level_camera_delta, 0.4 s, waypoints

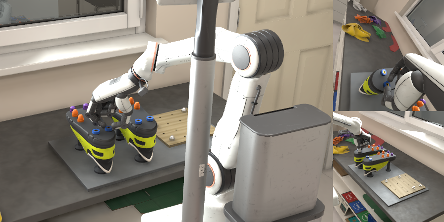R -151 819 1550, -3 99 11, -99 -4 15, 3, tips 24 49 155, 25 85 157, 9 62 96, -14 59 85, -30 57 77. Base. Camera 981, 2 44 90, 100 -4 0

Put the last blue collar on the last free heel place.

R499501499500500500502t500499500i500501500m500500500r500500500l501500500 B500500500
